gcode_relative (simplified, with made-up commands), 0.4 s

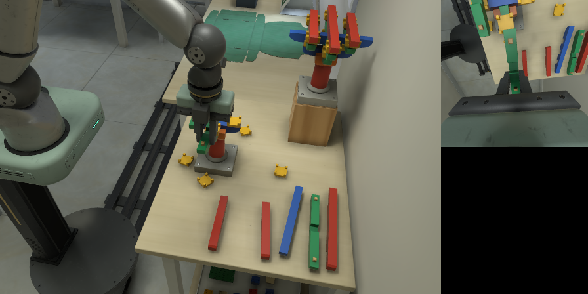R 516 -31 984, -1 0 -100, 100 -3 -1, 19. Base. Camera 658 -592 1524, -14 70 -70, 98 20 1

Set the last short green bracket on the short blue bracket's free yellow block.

G91 G1 X29.1 Y83.8 Z18.9 A0.4 B-0.5 C1.9 S0.0
